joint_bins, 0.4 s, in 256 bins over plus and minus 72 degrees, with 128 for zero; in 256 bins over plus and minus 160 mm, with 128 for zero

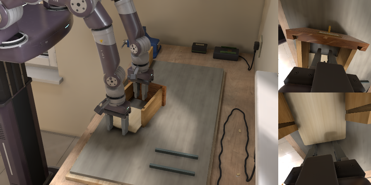R joints -2 57 33 79 -2 11 -75, 443 -174 48, 1 -1 -100, 98 -20 1, 54. L joints -23 63 18 72 -2 26 103, 483 12 89, 1 1 -100, 98 -21 0, 24. Torso joints 934. Base. Camera 798 -1126 846, -23 81 -53, 96 27 -1

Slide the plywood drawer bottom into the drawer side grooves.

124 129 127 126 128 130 132 145 136 105 131 147 128 129 89 99 128 128 128 128
